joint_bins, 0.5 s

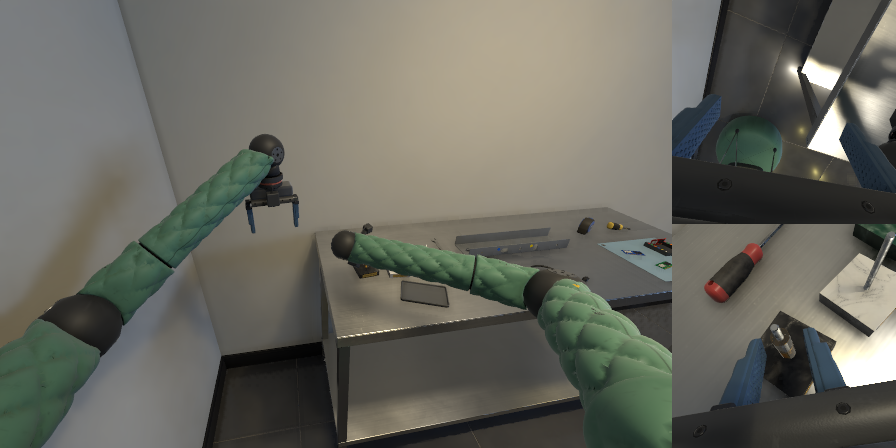R joints 62 46 -73 95 23 -92 -85, 912 -391 63, 49 -55 -67, -75 -67 0, 36. L joints 73 7 -54 76 62 -116 57, 883 -87 265, 0 0 -100, 0 -100 0, 110. Torso joints 717. Camera 154 -33 654, 84 -27 -48, -31 -95 0

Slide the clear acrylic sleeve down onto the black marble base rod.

131 128 130 149 131 107 133 83 128 128 128 128 128 128 128 255 128
